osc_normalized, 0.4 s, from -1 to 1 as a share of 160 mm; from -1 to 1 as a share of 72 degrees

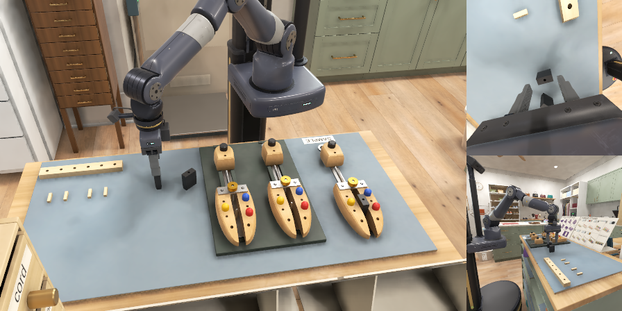R 422 -483 89, 0 0 -100, -99 17 0, 54. Base. Camera 1218 -551 766, -72 25 -64, 32 95 1

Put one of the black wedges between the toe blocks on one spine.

[-0.002, -0.001, -0.170, 0.000, 0.000, 0.000, 0.01, 0.000, 0.000, 0.000]
